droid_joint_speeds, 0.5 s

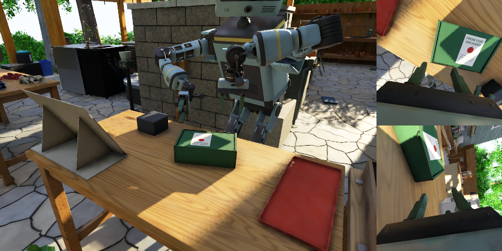R joints 107 27 -116 108 -17 -46 19, 565 9 115, 75 58 -31, 25 18 95, 60. L joints 140 44 -120 100 106 -75 86, 514 258 194, 0 0 -100, 60 -80 0, 60. Torso joints 423. Base. Camera 1204 758 511, -62 -67 -42, -73 68 -1

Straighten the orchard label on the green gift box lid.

[0.00, 0.01, 0.00, 0.01, 0.00, 0.00, 0.00, 0.46, 0.06, 0.10, 0.01, 0.07, 0.00, -0.06, -0.03, 0.46, 0.000, 0.000, 0.000, 0.000]
